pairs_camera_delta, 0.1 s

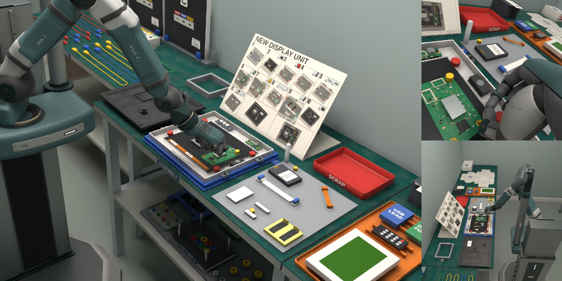R 10 38 1525, 9 65 75, 91 25 -33, 0, tips 17 38 108, 19 53 111, 7 44 69. Base. Camera 900, 4 -85 -53

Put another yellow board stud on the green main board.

position x=+0 y=+0 z=+0 rotation rx=-0.1 ry=+0.1 rz=+0.1 grip=+48 thumb thumb_x=-2 thumb_y=-39 thumb_z=+17 index index_x=-4 index_y=+45 index_z=+15 middle middle_x=+0 middle_y=+0 middle_z=+4 | base forward=+0 left=+0 turn_left=+0.0
